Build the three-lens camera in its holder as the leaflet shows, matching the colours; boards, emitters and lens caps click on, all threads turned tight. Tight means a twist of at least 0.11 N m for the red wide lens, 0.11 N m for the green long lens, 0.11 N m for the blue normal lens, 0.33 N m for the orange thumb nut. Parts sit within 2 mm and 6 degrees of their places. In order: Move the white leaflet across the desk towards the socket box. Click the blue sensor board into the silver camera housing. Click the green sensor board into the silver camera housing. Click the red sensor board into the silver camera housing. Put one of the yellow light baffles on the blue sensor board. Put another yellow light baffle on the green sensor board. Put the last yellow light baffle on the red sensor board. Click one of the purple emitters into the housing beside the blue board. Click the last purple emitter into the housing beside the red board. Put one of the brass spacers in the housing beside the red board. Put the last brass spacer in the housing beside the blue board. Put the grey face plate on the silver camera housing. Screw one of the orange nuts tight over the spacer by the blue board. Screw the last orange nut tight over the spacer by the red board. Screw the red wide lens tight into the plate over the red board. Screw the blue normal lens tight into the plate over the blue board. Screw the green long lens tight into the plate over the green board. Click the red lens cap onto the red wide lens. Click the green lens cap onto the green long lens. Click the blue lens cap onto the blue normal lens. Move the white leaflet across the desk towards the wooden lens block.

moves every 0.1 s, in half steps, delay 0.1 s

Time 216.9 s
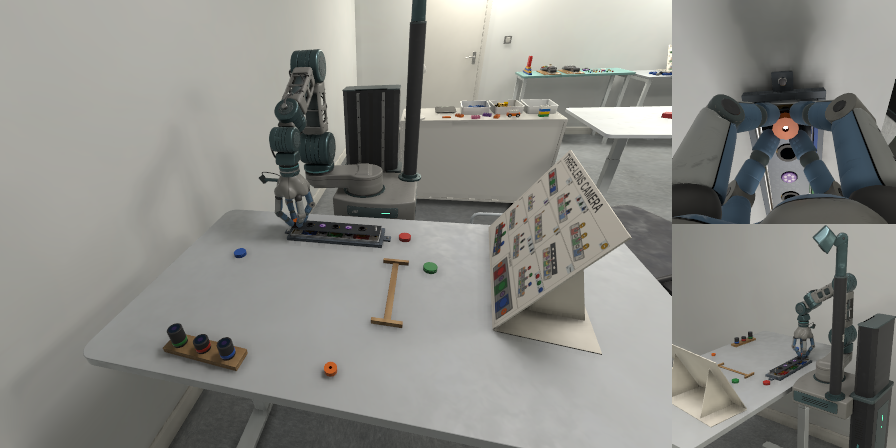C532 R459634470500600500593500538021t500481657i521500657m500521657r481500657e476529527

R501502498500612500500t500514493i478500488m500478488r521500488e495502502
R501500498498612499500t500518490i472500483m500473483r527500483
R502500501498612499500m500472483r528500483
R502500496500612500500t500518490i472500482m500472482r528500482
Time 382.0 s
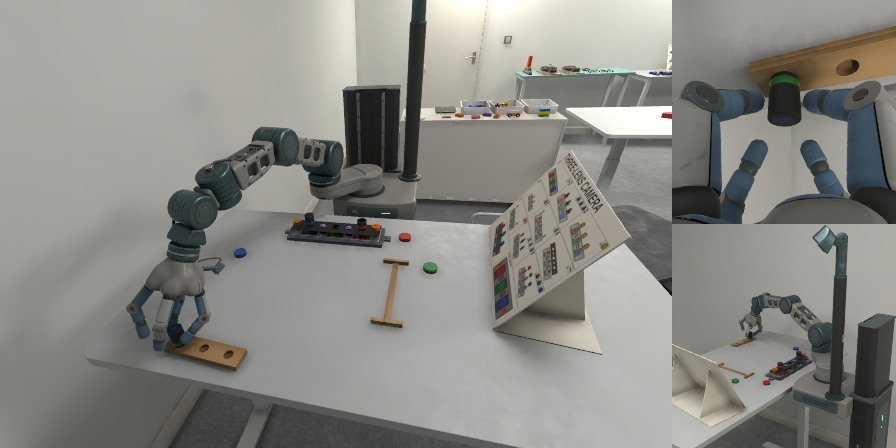C532 R405632357470585456526463411058t500461658i538500657m500539657r462500657e456567449

Rt500506500i496500501
hold
hold
Ri495500500
Ri494500500
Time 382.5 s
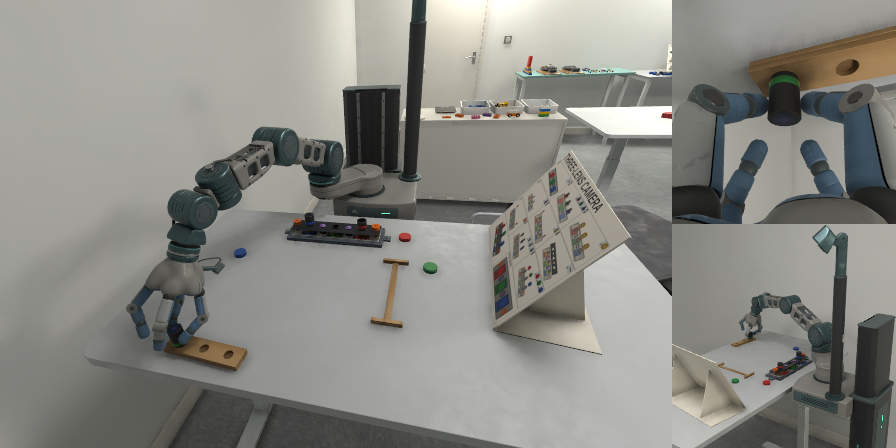C532 R405632357470585456526463411053t500467658i535500658m500539657r462500657e456567449

hold
Ri494500499
Rt500502499i493500498
Ri492500498
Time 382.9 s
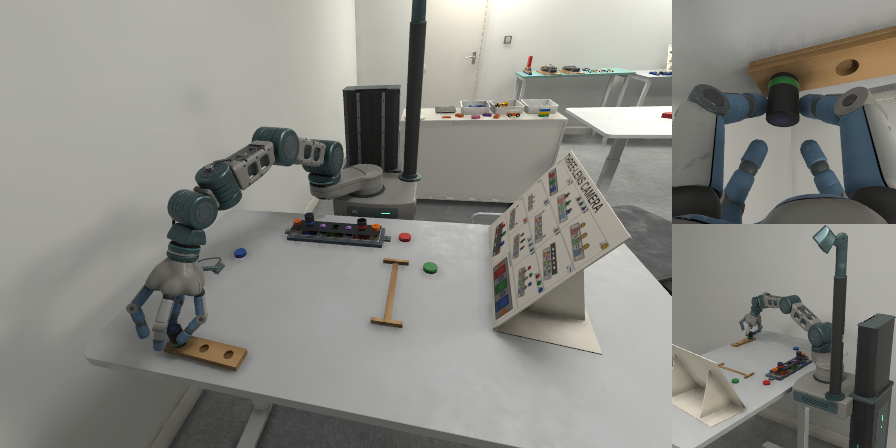C532 R405632357470585456526463411053t500466658i530500659m500539657r462500657e456567449

Rt500503499i491500497
Rt500504499i491500497
Rt500505499i491500497
R500498500
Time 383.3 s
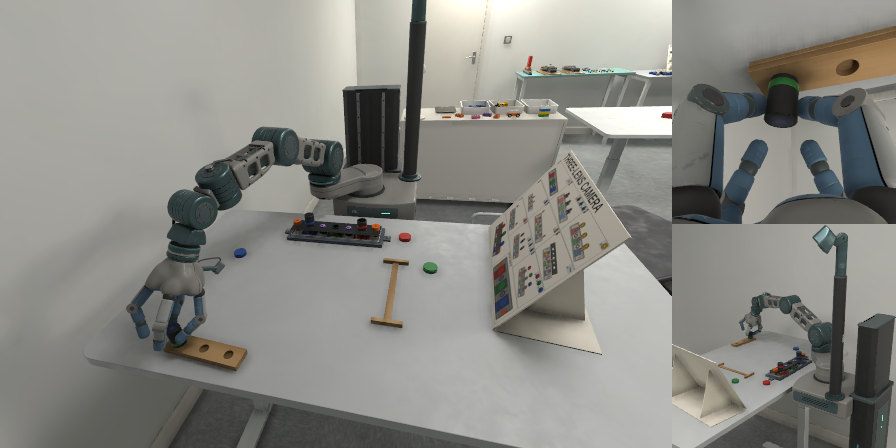C532 R405632357470585456526463411053t500466658i528500658m500539657r462500657e456567449

R500482500
R503466503
R517458522
R533466546
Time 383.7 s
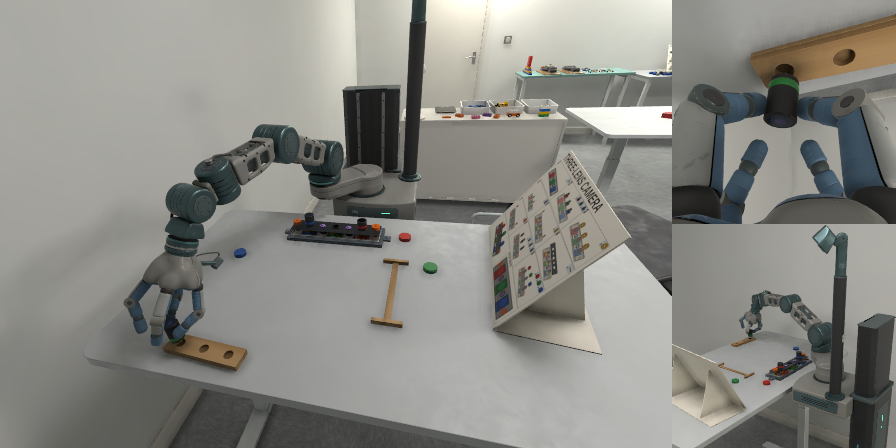C532 R406626358470585456526463411053t500466658i528500658m500539657r462500657e457563451

R545482569
R553502581e519444579
R556512580
R551514575
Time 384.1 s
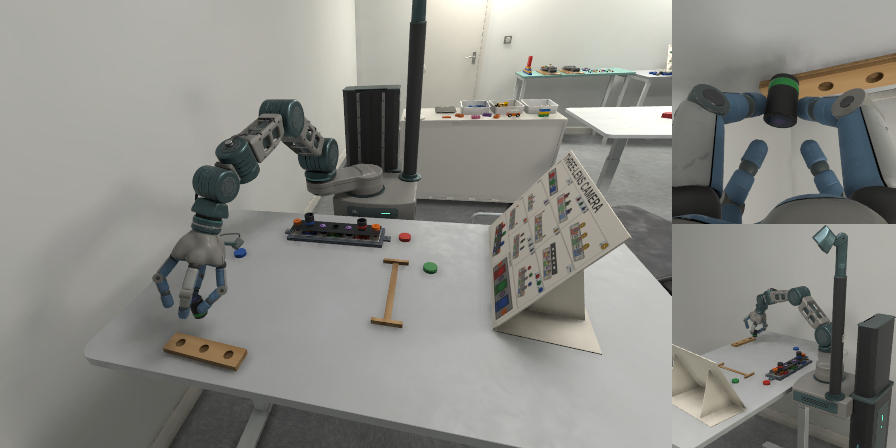C532 R415625372470584455526462411053t500466658i528500658m500539657r462500657e460553463

R544512562
R534508549
R523506533
R513504521
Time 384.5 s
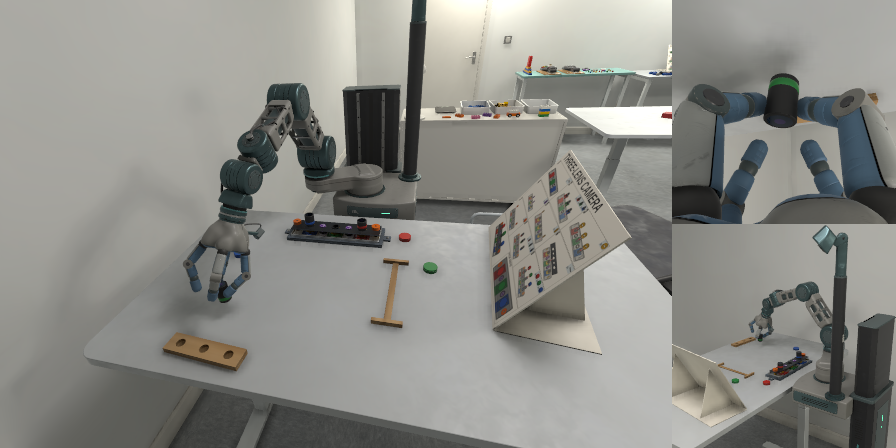C532 R423627384470584455526462411053t500466658i528500658m500539657r462500657e464545476

hold
R501500503
hold
hold
hold
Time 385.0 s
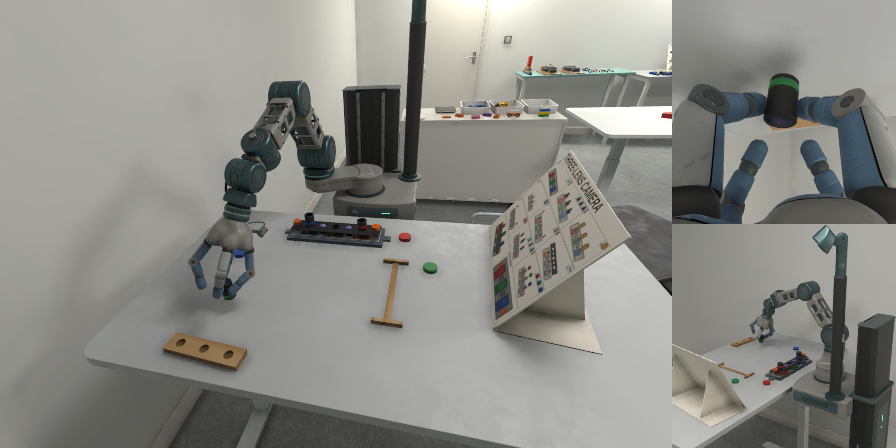C532 R425627386470585456526463411053t500466658i528500658m500539657r462500657e465544478

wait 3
R500500500
hold
hold
R500512500
R500524500
R500528500
R502526501
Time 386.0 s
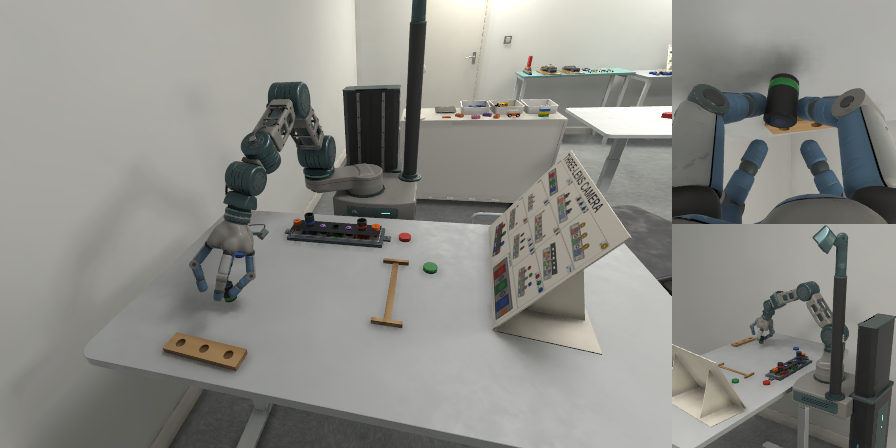C532 R424631386470585456526463411053t500466658i528500658m500539657r462500657e465545476

R502518501
R500510500
R500506500
hold
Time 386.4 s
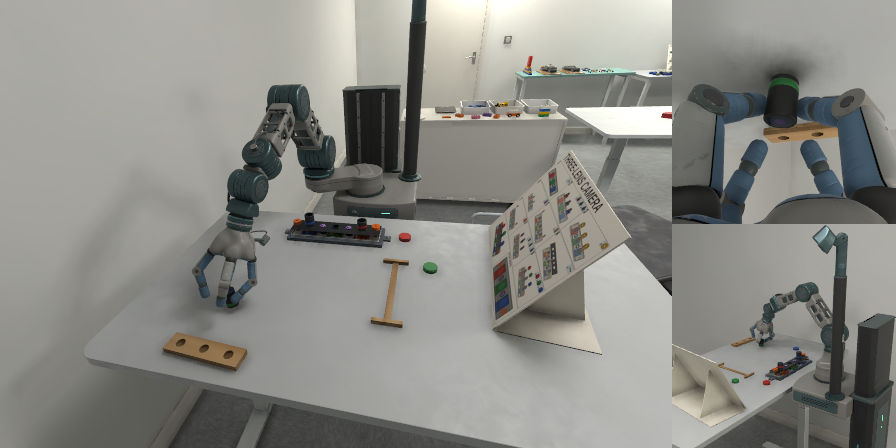C532 R425634386470585456526462411053t500466658i528500658m500539657r462500657e464546476

Rt500502499i498500499
Rt500503499i496500498
Rt500502499i497500499
R499500502t500501500i498500500
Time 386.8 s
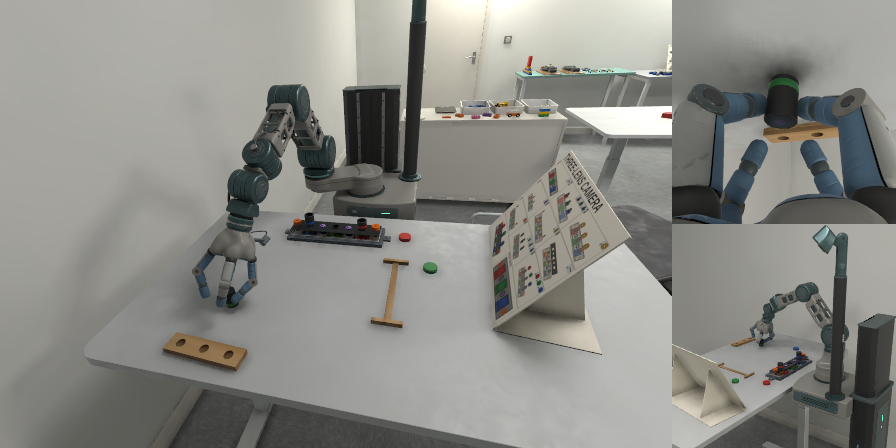C532 R425634386470585456526462411053t500466658i528500658m500539657r462500657e464546475

R499496502t500499500i501500500m500501500r499500500
Rt500497500i503500500m500504500r496500500
R498494499t500495500i504500500m500506500r494500500
R500480500t500493500i514500499m500504500r496500500
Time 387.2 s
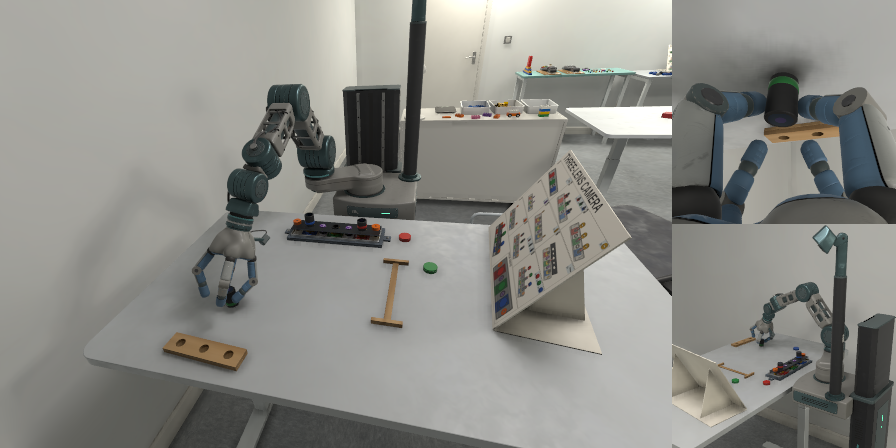C532 R425634386470585456526463411056t500464658i530500658m500540657r461500657e464546476

R500464500t500495500i512500499m500499500r501500500
R500452500t500498500i507500499m500498500r502500500
R501450498
R501460498
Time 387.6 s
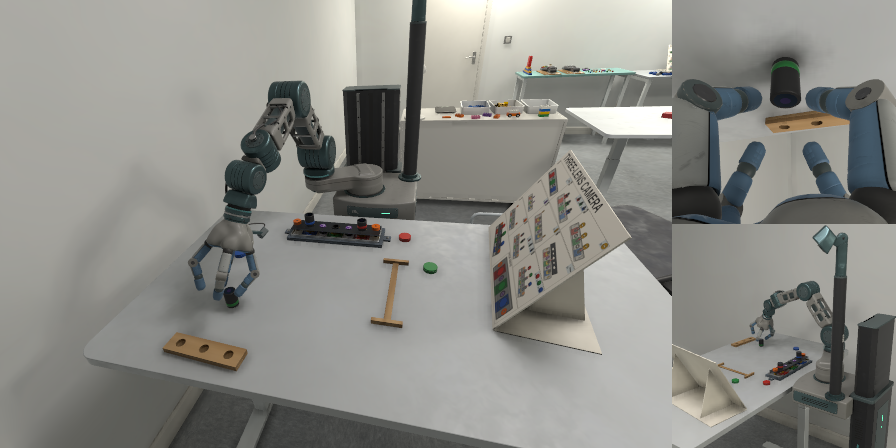C532 R424625386470585456526462411065t500458658i542500658m500542657r459500657e465543478

R500476500
R500490500
hold
hold
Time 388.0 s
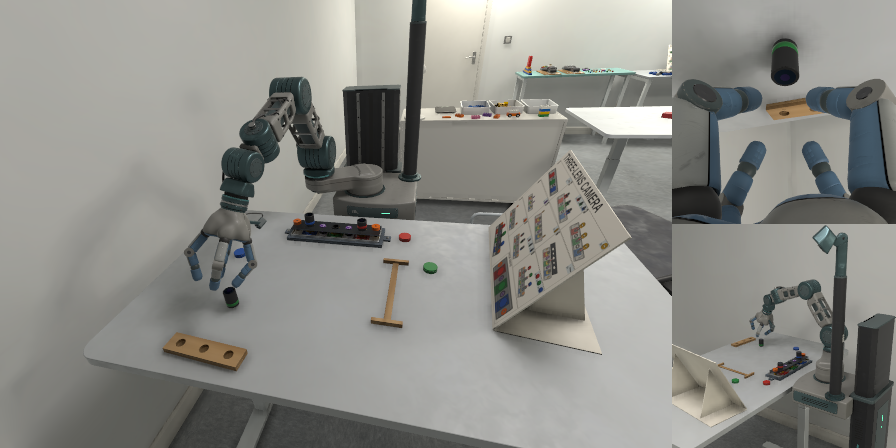C532 R425621386470585456526463411064t500458658i542500657m500542657r459500657e466542479

hold
R500500500506492502500t500506500i489500500m500489500r510500500
R500500500511484505500
R500502500519474506500t500506500i495500500m500495500r505500500
